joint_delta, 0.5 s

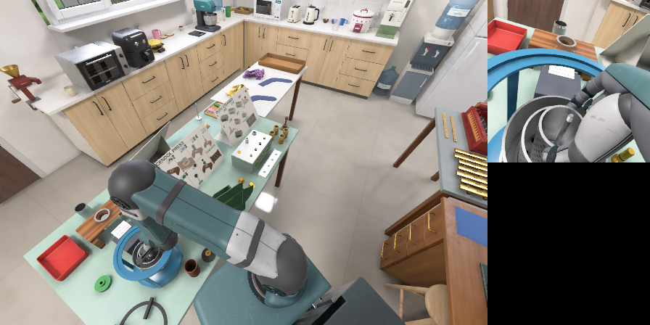R joints -36 60 117 -40 35, 453 326 195, -6 38 -92, 99 15 0, 33, tips 14 13 124, 15 77 125, 6 45 63. Torso joints 894. Base. Camera 6 131 1063, 55 -36 -76, -55 -84 0

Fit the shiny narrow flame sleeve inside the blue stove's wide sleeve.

R501492506502499508t500492500i500508500m500500501
